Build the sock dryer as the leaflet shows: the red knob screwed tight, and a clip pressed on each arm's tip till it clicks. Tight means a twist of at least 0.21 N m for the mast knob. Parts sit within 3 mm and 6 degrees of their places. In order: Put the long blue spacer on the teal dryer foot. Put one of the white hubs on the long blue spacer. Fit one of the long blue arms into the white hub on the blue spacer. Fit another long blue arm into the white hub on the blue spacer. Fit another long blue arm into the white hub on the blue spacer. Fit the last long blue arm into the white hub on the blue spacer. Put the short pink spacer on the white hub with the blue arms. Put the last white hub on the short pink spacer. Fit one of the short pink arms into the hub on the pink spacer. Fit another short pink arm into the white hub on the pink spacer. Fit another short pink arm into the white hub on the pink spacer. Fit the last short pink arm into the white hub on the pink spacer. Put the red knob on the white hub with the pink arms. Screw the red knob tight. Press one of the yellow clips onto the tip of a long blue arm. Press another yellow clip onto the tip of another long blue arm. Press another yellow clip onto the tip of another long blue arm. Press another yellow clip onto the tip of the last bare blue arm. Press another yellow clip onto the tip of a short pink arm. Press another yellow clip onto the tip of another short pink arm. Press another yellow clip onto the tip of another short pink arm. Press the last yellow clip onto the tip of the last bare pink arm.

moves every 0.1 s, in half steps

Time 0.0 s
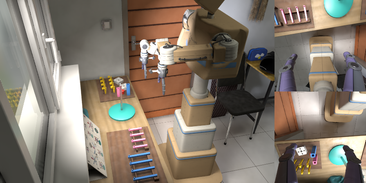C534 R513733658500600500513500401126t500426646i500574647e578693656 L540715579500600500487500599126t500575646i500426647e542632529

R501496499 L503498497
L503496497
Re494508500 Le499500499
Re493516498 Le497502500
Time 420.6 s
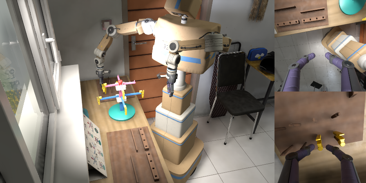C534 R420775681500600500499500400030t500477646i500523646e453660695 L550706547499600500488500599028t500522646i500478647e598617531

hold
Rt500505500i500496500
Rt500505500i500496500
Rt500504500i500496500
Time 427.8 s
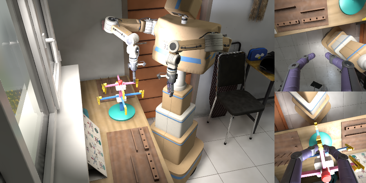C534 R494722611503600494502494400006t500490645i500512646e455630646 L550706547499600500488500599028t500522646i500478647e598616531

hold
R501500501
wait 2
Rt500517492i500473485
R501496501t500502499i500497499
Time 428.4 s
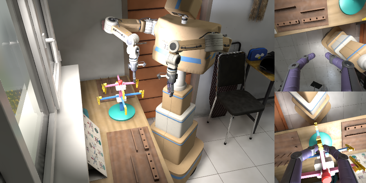C534 R494723611503600494502494400007t500489645i500513646e455631646 L550706547499600500488500599028t500522646i500478647e598616531

Rt500498500i500502500
Rt500496500i500503500
Rt500491500i500508500
R503494500t500489501i500509500
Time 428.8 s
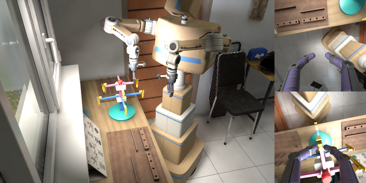C534 R494723611503600494502494400020t500482645i500519646e455631646 L550706547499600500488500599028t500522646i500478647e598616531

R501480501t500492501i500507500
R500464503i500503500
R487452504e497464525
R467444507
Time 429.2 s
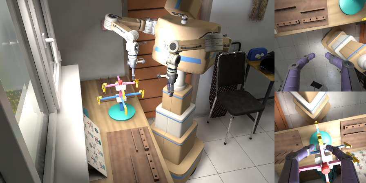C534 R491715611503600494502494400030t500476646i500523646e455626649 L550706547499600500488500599028t500522646i500478647e598616531

R435446513503502500500e491462562
R409458521504502501500e489468575
R395474535504502501500e488488579
R395494547503502503500e485510579
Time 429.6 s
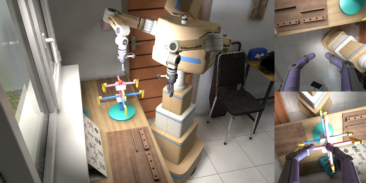C534 R472708617503600496501496400030t500476646i500523646e453620665 L550706547499600500488500599028t500522646i500478647e598616531

R406518558503502503500e485526573
R414538567e488536571
R425554573503500503500
R437566576
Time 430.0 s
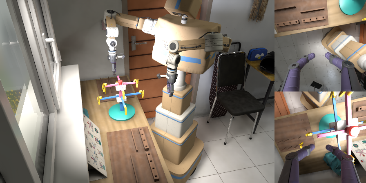C534 R455717631503600497500497400030t500476646i500523646e450627681 L550706547499600500488500599028t500522646i500478647e598616531

R447574574503502503500
R451578573
R454582570501500504500
R455584569501500504500e505552540
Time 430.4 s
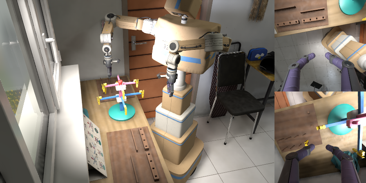C534 R444734646502600499500499400030t500476646i500523646e451638692 L550706547499600500488500599028t500522646i500478647e598616531

R455586566e507554533 Le497504500
R452588566e505546520
R450586560501502504500e503534503
R448584556e500538492
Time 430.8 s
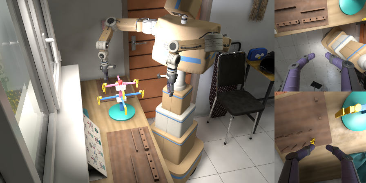C534 R434753659501600500499500400030t500476646i500523646e452647697 L550706547499600500488500599028t500522646i500478647e598617531

R453574546
R458562538
R470544524
R480528514
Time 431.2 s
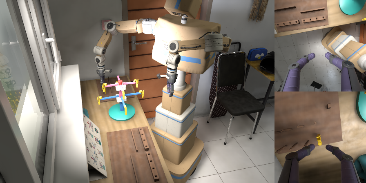C534 R425766667501600500499500400030t500476646i500523646e451653693 L550706547499600500488500599028t500522646i500478647e598616531

R491512506
hold
hold
hold
hold
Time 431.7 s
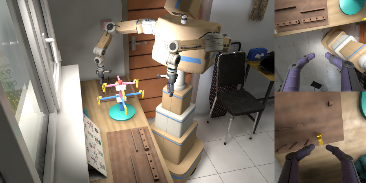C534 R424767667500600500499500400030t500476646i500523646e451655693 L550706547499600500488500599028t500522646i500478647e598616531

hold
hold
R504496499
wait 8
R503504500
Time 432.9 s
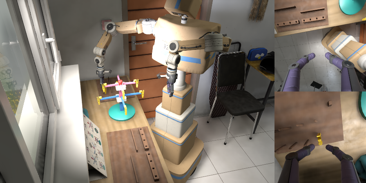C534 R424767667500600500499500400030t500476646i500523646e451655692 L550706547499600500488500599028t500522646i500478647e598616531

R501514501
R501526501501500501500
R501532501
R503528500
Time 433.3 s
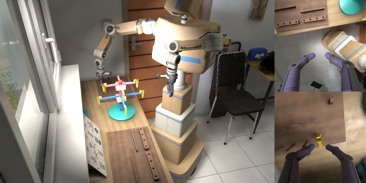C534 R424772667500600500499500400030t500476646i500523646e451658689 L550706547499600500488500599028t500522646i500478647e598616531

R503518500
R503506500
hold
hold
hold
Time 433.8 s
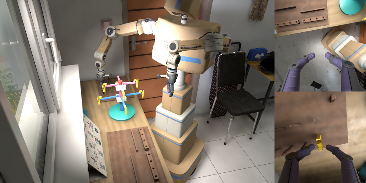C534 R424775667500600500499500400030t500476646i500523646e451660688 L550706547499600500488500599028t500522646i500478647e598616531

Rt500505500i500496500
hold
Rt500505500i500496500
Rt500505500i500496500
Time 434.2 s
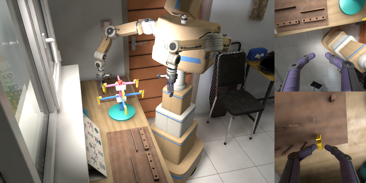C534 R424775667500600500498500400021t500482646i500519646e451660688 L550706547499600500488500599028t500522646i500478647e598616531

Rt500505500i500496500
Rt500505500i500496500
Rt500505500i500496500
Rt500505500i500496500
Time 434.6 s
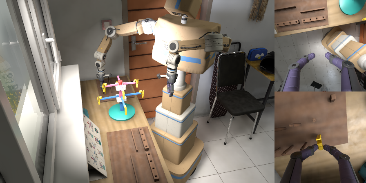C534 R424775667500600500498500400012t500487646i500515647e451660688 L550706547499600500488500599028t500522646i500478647e598616531

Rt500499500i500495500
Rt500511495i500483493
Rt500523487i500467481
Rt500533479i500458469
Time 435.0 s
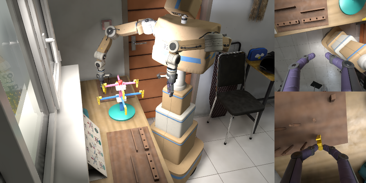C534 R424775667500600500498500400007t500489645i500512646e451660688 L550706547499600500488500599028t500522646i500478647e598616531

hold
Ri500458470
R503488500
R503474500
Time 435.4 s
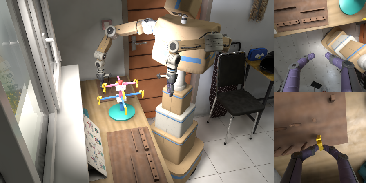C534 R424774667500600500498500400007t500490645i500513646e451660688 L550706547499600500488500599028t500522646i500478647e598616531

R503460500
R503452500
R504450501
R506448500501496499500
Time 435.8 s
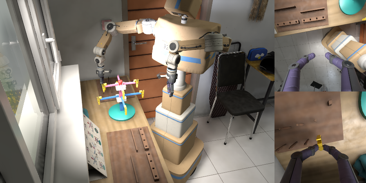C534 R424765667499600500499500400007t500490645i500513646e451655693 L550706547499600500488500599028t500522646i500478647e598616531

R510440493501482499500
R519432482499460499500
R530424468499438499500
R540418455500420497500e496468501
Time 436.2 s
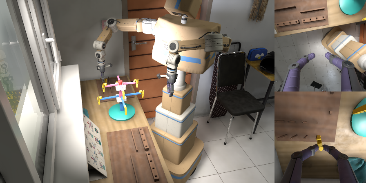C534 R428751662500600499531499405006t500490645i500513646e452648698 L550706547499600500488500599028t500522646i500478647e598616531

R546414444501414496500e493468484
R549410438503414497500e490468476
R550412434501420499500e491468467
R553416431500426497500e491466453
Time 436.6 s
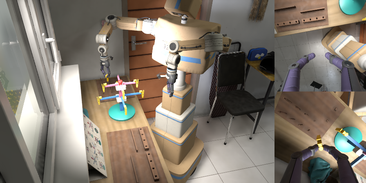C534 R438733649501600500579499439006t500490645i500513646e451642696 L550706547499600500488500599028t500522646i500478647e598617531

R560418427501432496500
R565424429503438497500e491454431
R566434433501442499500e497444428
R564444440501446499500e501444432
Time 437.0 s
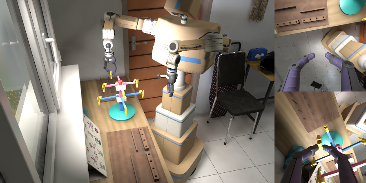C534 R450719634501600502598500479006t500490645i500513646e450632684 L550706547499600500488500599028t500522646i500478647e598617531

R554462455503458497500e502460445
R541476471501466496500
R526486483500478497500
hold
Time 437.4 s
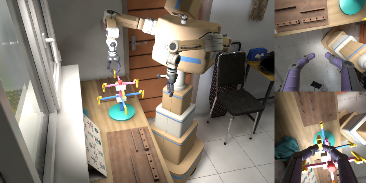C534 R457715629502600503600498500006t500490645i500513646e450626676 L550706547499600500488500599028t500522646i500478647e598616531

Rt500530482i500457469
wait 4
R504496501
hold
hold
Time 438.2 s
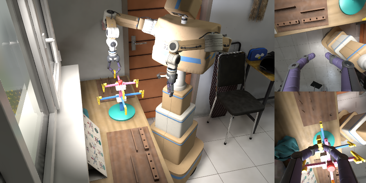C534 R457714629502600503600498500006t500490645i500513646e450626676 L550706547499600500488500599028t500522646i500478647e598616531

R504498501
R508500503
R511500503
R514500503
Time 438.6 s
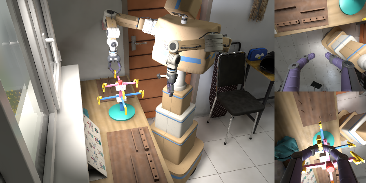C534 R458715629502600503600498500006t500490645i500513646e450627676 L550706547499600500488500599028t500522646i500478647e598616531

R514502503
R513502504
R513502504500500497500
R513502504
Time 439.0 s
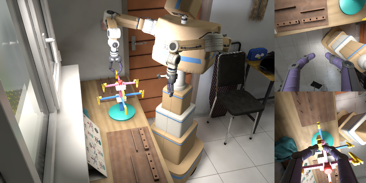C534 R460716630503600503600497500006t500490645i500513646e450627677 L550706547499600500488500599028t500522646i500478647e598616531

R513502504
R513502504
R511502503
R510504502
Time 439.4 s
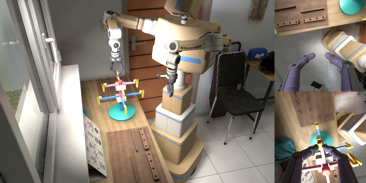C534 R462717630503600503600497500006t500490645i500513646e450628677 L550706547499600500488500599028t500522646i500478647e598616531

R507506502
R504508501
R501508501
R503508500
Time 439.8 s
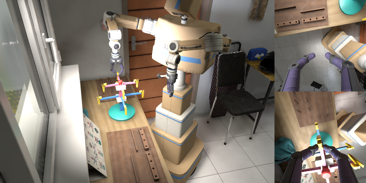C534 R462720630503600503600497500006t500490645i500513646e450629676 L550706547499600500488500599028t500522646i500478647e598617531

R503508500
R503508500
R503508500
R504508501
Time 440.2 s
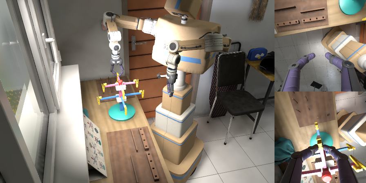C534 R462722630503600503600497500006t500490645i500513646e449630676 L550706547499600500488500599028t500522646i500478647e598616531

R504506501
hold
R503496500
hold
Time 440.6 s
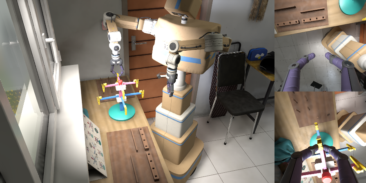C534 R462722630503600503600497500006t500490645i500513646e449631676 L550706547499600500488500599028t500522646i500478647e598617531

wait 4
Rt500527484i500460472
R503496500t500513494i500480490
Rt500499500i500500501
Rt500497500i500502500
R503496500t500496500i500504500
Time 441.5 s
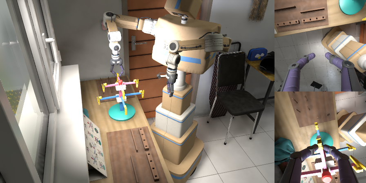C534 R462722630503600503600497500012t500487645i500515646e449630676 L550706547499600500488500599028t500522646i500478647e598617531

R503494500t500490500i500509499
R503482500t500490500i500510500
R500468500i500506500
R490456498t500498501
